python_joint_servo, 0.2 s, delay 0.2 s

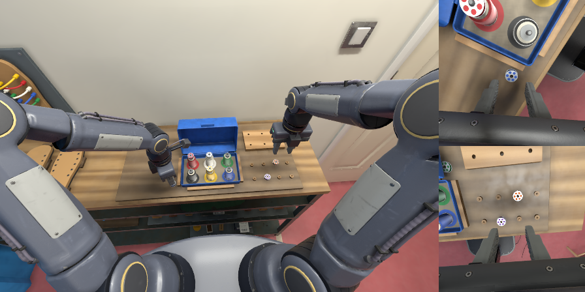R joints -21 20 -27 108 -14 53 5, 421 -251 165, 0 0 -100, 0 -100 0, 40. L joints 5 33 18 118 -44 44 -22, 393 153 75, 0 0 -100, -93 -36 1, 40. Torso joints 551. Base. Head -4 53. Camera 46 -5 716, 59 -4 -80, -7 -100 0
right.servo_j([-0.371, 0.353, -0.463, 1.881, -0.245, 0.933, 0.082])
right.gripper.move(0.040)
left.servo_j([0.079, 0.576, 0.307, 2.053, -0.768, 0.768, -0.391])
left.gripper.move(0.040)
torso.move(0.551)
base.move(0.000, 0.000, 0.000)
head.move(-0.071, 0.932)

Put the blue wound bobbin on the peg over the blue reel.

left.servo_j([0.079, 0.580, 0.301, 2.060, -0.785, 0.756, -0.397])
head.move(-0.068, 0.930)
